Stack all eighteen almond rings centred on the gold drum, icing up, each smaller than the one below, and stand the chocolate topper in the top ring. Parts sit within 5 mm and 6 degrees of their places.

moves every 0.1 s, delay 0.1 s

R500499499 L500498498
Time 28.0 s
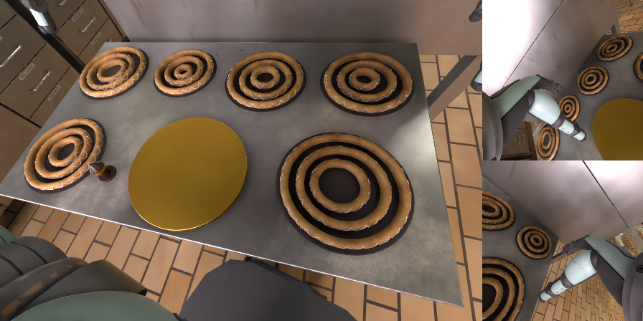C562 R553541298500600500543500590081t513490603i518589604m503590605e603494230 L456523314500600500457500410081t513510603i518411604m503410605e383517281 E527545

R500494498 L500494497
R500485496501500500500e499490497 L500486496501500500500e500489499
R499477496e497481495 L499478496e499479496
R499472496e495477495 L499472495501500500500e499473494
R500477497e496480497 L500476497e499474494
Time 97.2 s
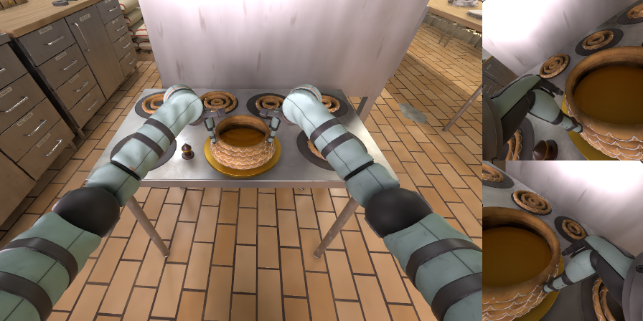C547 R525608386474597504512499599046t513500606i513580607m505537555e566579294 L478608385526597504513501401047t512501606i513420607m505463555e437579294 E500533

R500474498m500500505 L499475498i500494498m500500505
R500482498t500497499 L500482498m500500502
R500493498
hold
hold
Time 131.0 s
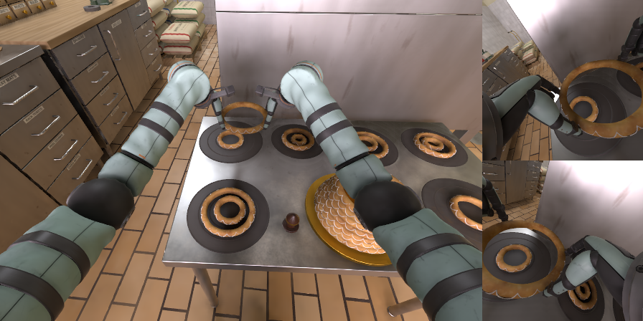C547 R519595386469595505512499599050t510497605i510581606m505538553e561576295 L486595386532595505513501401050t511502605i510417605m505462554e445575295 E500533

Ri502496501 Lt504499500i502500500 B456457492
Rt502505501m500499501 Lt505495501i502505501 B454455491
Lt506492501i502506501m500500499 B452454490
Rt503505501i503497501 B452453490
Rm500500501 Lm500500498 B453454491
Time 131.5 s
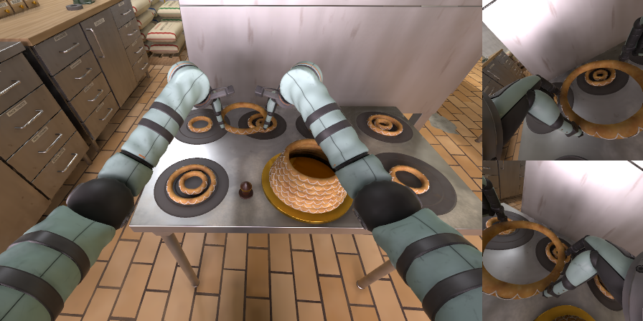C547 R519595386469595505512499599050t510496604i510581606m505537554e560576295 L486595386532595505513501401050t511504605i510419606m505463556e444575295 E500533

Rt503506501 Li501503501m500499498 B455456492
Lt505493501i501502500 B458458492
Lt505494501i501501500 B462462492
Lt505495501m500500501 B466467493
Rt503504501i502497501 Lt505496501i502500500 B471471494
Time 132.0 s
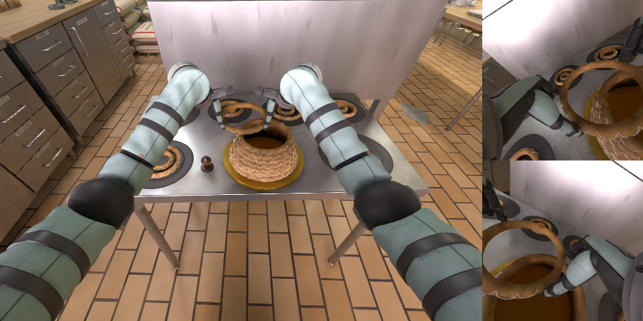C546 R519595386468595505512499599050t510497604i511581606m505537555e559576296 L486595386531595505513501401050t511503604i510419606m505462554e444575296 E500533

Ri502498501m500500501 Lt504496501m500501502 B476477496
Lt504497501i502499500m500501502 B483483497
Rt503504501m500500501 Lt504496501 B490490498
Li501500500
Lt505494502i501502501
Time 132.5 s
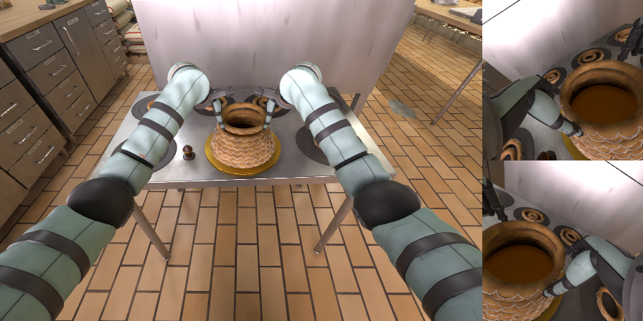C546 R519595387468595505512499599050t510497604i511583606m505537556e559576297 L486594387531595506513502401051t511504605i510418606m505463556e443575297 E500533

Lt505493502i501503501m500500499
Rt503504501 Lt505493501
Lt506492501i502505501m500499498
L503496496i502506501
Rt503504501i502495501 Lm500499498
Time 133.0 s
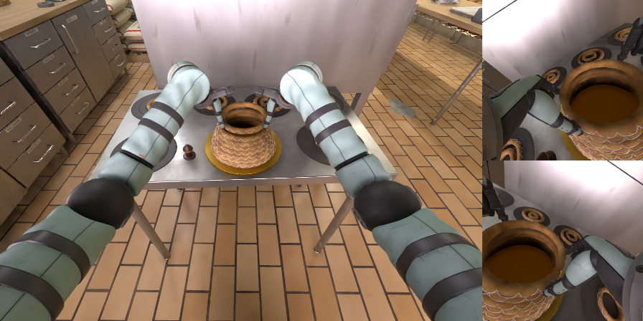C547 R519595386469595505512499599050t510498605i511583605m505537556e560576296 L486595386532595505513501401049t511502605i510417605m505463555e444575295 E500533

Lt505495501i501505501
Rt503504501i502494502m500500499 Lt505497501i501503501
Lt504499500i501502501m500501501
R498498498t503502500i502496501m500499500 L502498498i502501501m500501503
R497501500m500500501 L500501500t503500500
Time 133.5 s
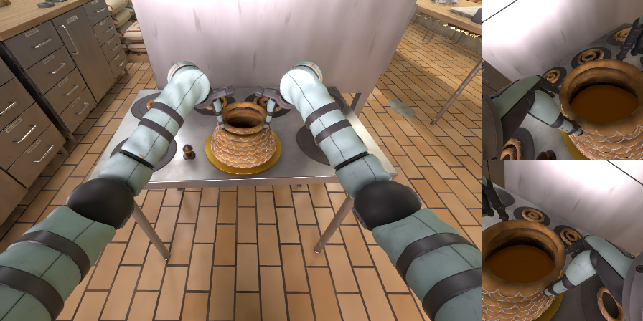C547 R519595386469595505512499599050t510498605i511584605m505537555e560576296 L486595386532595505513501401050t511502605i510417605m505462554e444575295 E500533

R496504501t503505501i502492502 L500504501t504497501i502504501m500500502
R497505501t503504501i502494502 L500505501
R497504499i502495501 L501505499
R498503498t503502501i502496501 L502504498
R498503497m500500501 L502503497t504498501i501502501
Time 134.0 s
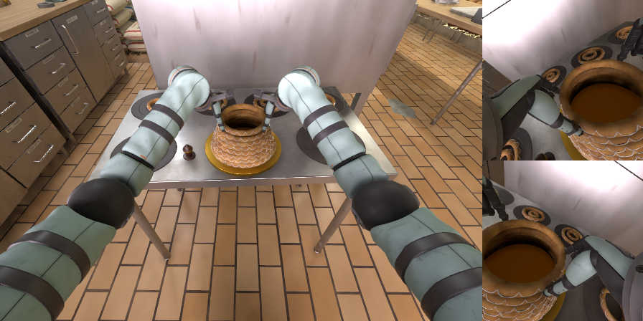C547 R519598387469595505512499599050t510498605i511583605m505537556e559576296 L486598387532595505513501401050t511503605i510417605m505463557e445575295 E500533

Rt503504501i502496501 Li501501501m500500501
Rt502508501i502494501 Lt504498500
Rt502509501i502493501m500500498 Lt505494501i502506502
Ri502493501 Lt505493501i502507502m500500498
R499498498t503508501 L501498498t503495501i501504501m500500498
R505497498t503504501i503498501m500500501 L495497498t501499500i500501500m500500499
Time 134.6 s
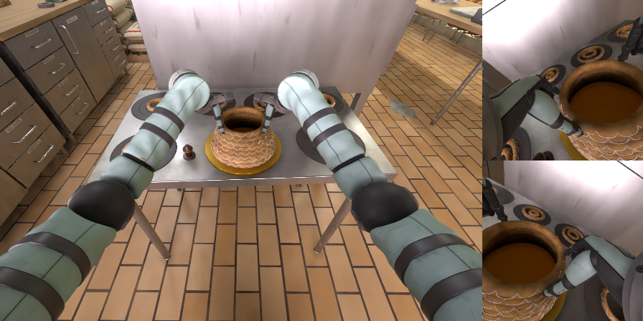C546 R519599387469595505512499599049t510497605i510580606m505537555e559577296 L485599387532595505513501401050t511503605i510418606m505463557e445576295 E500533

R509496498t502497500i502505499m500500505 L490496498t500501500i500498499m500500501
R508493498t501490498i501512497 L491493498t499503500i500496499
R505488498m500500505 L495489498t500507499i501491498m500500503
R503480498m500499504 L498480498t501506499m500500504
R501476498 L499475498i502494499m500500504
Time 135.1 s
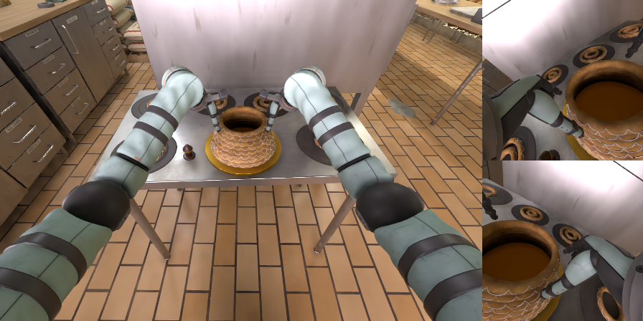C547 R522597387468595505512499599057t512492604i513586605m505537560e561576296 L482597387532595505513501401053t511506605i511417605m505463557e442576295 E500533

R500483498m500500501 L500482498m500500503
hold
Lt500501500m500500501
hold
hold
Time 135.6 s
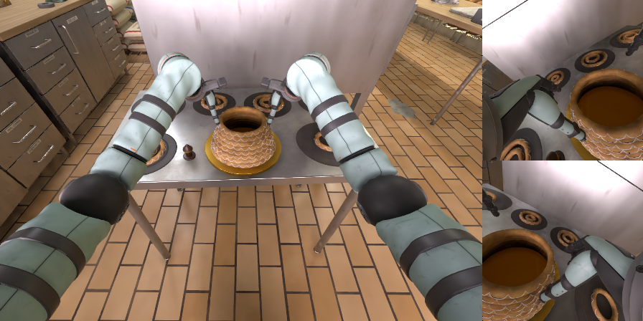C546 R522590387468595505512499599061t512489603i513589604m505537562e561574297 L482590387532595505513501401060t512510603i513412604m505463562e443573296 E500533

B500501501
B503509510
B507523525
Rt501500500 B511537539
B514547549
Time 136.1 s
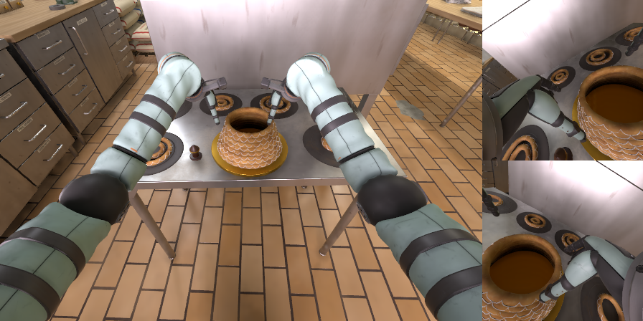C546 R521590388467594505512499599061t512489603i513589604m505537562e557574298 L481590387531595506513502401061t512510603i513411604m505463562e439573297 E500533

B515552554
B514550553
B513544547
B510533536
B505519521
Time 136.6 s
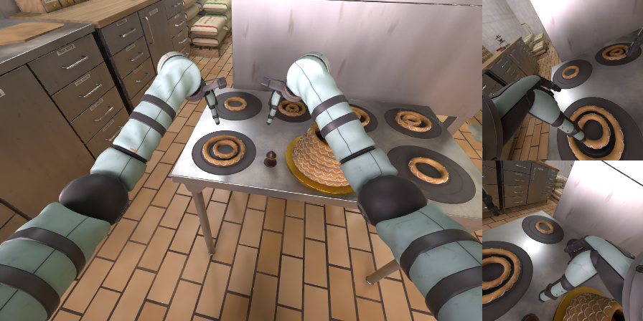C547 R523590387469595505512499599061t513490603i513589604m505537562e563574296 L483590387532594505513501401061t512510603i513411604m505463562e444573295 E500533

hold
hold
hold
hold
hold
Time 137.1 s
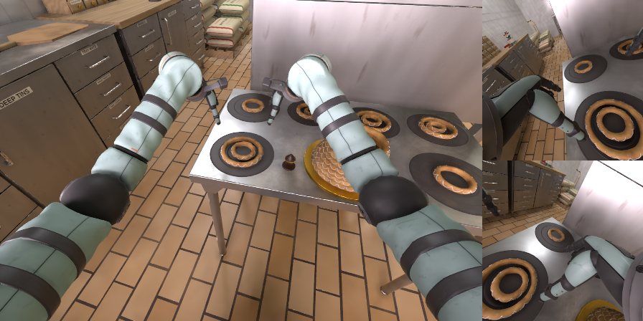C546 R522590387468595505512499599061t513490603i513589604m505537562e560574297 L482590387531595505513501401061t512510603i513411604m505463562e442573297 E500533

hold
hold
hold
hold
R500498498
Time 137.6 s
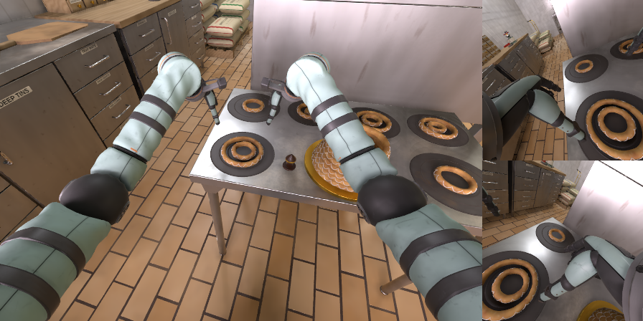C547 R522590387468595505512499599061t513490603i513589604m505537562e561574297 L482590387532595505513501401061t512510603i513411604m505463562e443573296 E500533

hold
hold
hold
hold
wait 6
R499508495t500505501i500496501 L500508496t500495501i500505501
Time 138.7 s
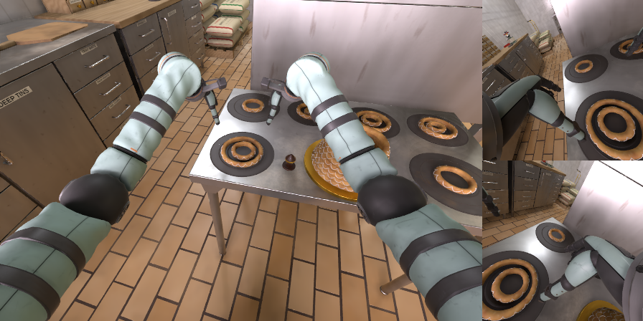C547 R522590387468595505512499599061t513490603i513589604m505537562e561574297 L482590387532595505513501401061t512510603i513411604m505463562e443573296 E500533

R498519492i500495501 L500520494t500494502i500509503
R496531489500500501500i500496501 L501532492500500499500t500497501i500504501
R495540487500500502500 L502540490500500498500i500503501
R496543489 L502543489t500496501i500506501m500500499
R497542492501500502500 L501542490501500499500t500494502i500507501m500500497
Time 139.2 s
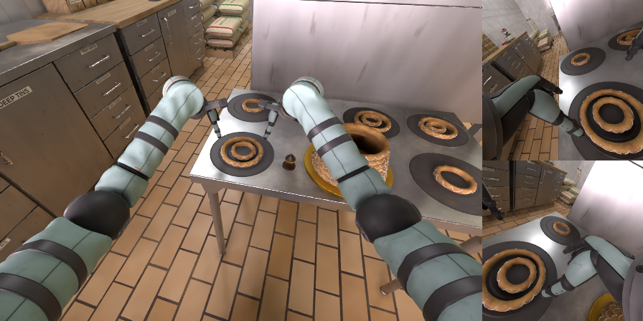C547 R520604383467594505512499599053t513494604i513584605m505537562e563584292 L483604384533594505513501401052t512506605i513419606m505463562e441582293 E500533

R498533494 L501532492
R500522497 L500521494500500499500m500500497
R501510498 L500509496m500500497
Lt500505498i500487497m500500504
L500498498t500502499i500489498m500500504
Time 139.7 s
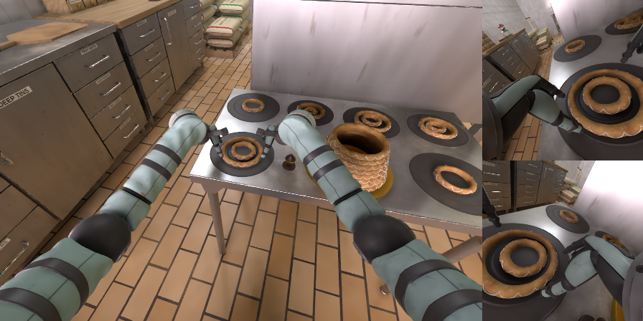C546 R520621381465594506512498599053t513494604i513584605m505537562e563591288 L483620381535594506513501401041t513500606i513430608m505463558e440591288 E500533

Lt500497500i500495499m500500501
R500498499 Lt500503499i500493498m500500501
hold
R500501499 L500502499t500504499i500493498m500500502
R500508499499500500500 L500509499t500502500
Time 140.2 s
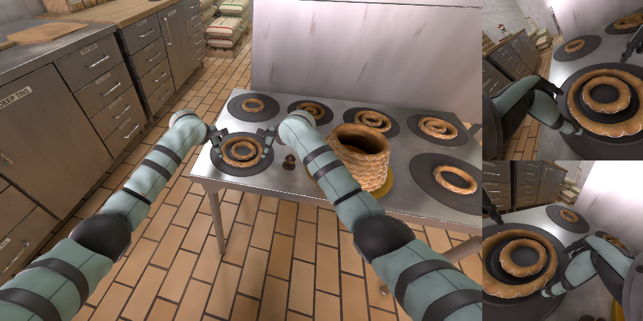C546 R520621381465594506512498599053t513494604i513584605m505537562e563591288 L483621381535594506513501401049t513504604i513421607m505463562e440591288 E500533

R500511499 L501512499
R499510499 L501510499
R497507498 L503506499
R494502498 L505502499
R492499499 L507500499i500496499
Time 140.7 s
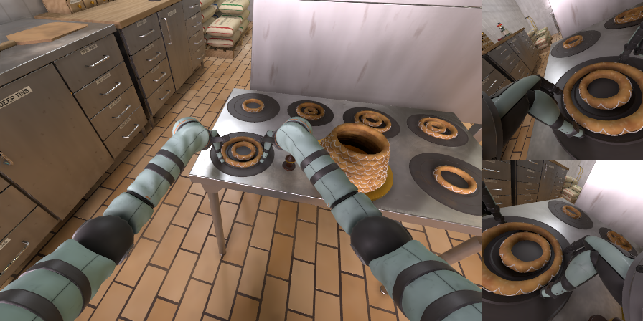C546 R519626382465594505512499599053t513494604i513584605m505537562e562592288 L484626382535594506513501401051t511506604i513421607m505463562e441592288 E500533

R492499500t500501501 L509501499500500500500t502498501
R495499500 L507500499t502493501i500501500m500500499
R497497499 L505498499t503489502i501505501m500500497
R498493499t502502501 L504494499t503490502
R498487499t503502501i503499501 L503488498m500500497
